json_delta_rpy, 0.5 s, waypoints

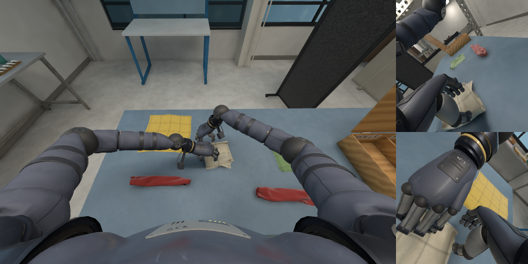R 521 -51 69, 1 -25 -97, -3 97 -25, 47, tips 15 16 124, 21 77 125, 4 78 125, -13 78 122, -27 80 109. L 409 -56 70, 1 -27 -96, -3 96 -27, 47, tips 15 -16 124, 21 -78 125, 4 -78 125, -13 -78 122, -27 -80 110. Base. Head 0 54. Camera 123 2 714, 58 0 -81, 0 -100 0

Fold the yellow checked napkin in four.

{"right": {"position": {"x": 12.0, "y": 6.5, "z": 34.0}, "rotation": {"roll": 7.7, "pitch": 0.4, "yaw": -5.1}, "thumb": {"thumb_x": 0.1, "thumb_y": -0.2, "thumb_z": 0.0}, "index": {"index_x": 0.0, "index_y": 1.0, "index_z": 0.0}, "middle": {"middle_x": 0.0, "middle_y": 1.0, "middle_z": 0.0}, "ring": {"ring_x": 0.0, "ring_y": 1.0, "ring_z": 0.0}, "little": {"little_x": 0.0, "little_y": 1.0, "little_z": 0.0}}, "left": {"position": {"x": 14.3, "y": 118.4, "z": 63.3}, "rotation": {"roll": 8.4, "pitch": 0.9, "yaw": 17.7}, "thumb": {"thumb_x": 0.1, "thumb_y": 0.2, "thumb_z": 0.0}, "index": {"index_x": 0.0, "index_y": -1.0, "index_z": 0.0}, "middle": {"middle_x": 0.0, "middle_y": -1.0, "middle_z": 0.0}, "ring": {"ring_x": 0.0, "ring_y": -1.0, "ring_z": 0.0}, "little": {"little_x": 0.0, "little_y": -1.0, "little_z": -1.0}}, "base": {"forward": 0.1, "left": 0.0, "turn_left": 0.0}, "head": {"pan": -0.1, "tilt": 0.0}}
